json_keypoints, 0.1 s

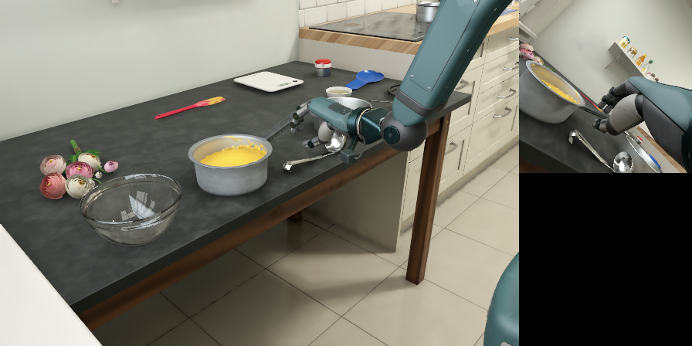R 608 -19 887, 69 -5 -72, 72 -4 69, 22, tips 15 28 125, 24 65 125, 6 65 125. Camera 27 646 1247, 65 -61 -45, -69 -72 -3
{"arm": {"points": [524.8, -13.3, 974.0, 592.5, -18.4, 872.8, 622.8, -19.9, 901.9], "thumb": [15.3, 28.3, 124.5], "index": [23.8, 65.2, 125.4], "middle": [6.0, 65.3, 125.3]}}

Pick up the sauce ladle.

{"arm": {"points": [523.5, -35.5, 949.3, 588.5, -44.2, 846.6, 619.3, -47.3, 874.9], "thumb": [15.2, 28.3, 124.6], "index": [23.9, 64.7, 125.4], "middle": [6.0, 65.0, 125.4]}}
